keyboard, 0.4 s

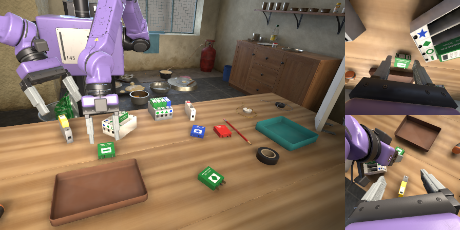R -293 255 502, 51 82 -26, -46 0 -89, 94. L -174 344 476, 13 93 -35, 94 0 34, 58. Camera 382, 3 47 88, 100 -7 0

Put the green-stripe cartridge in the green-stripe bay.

L> f10 s1 x28
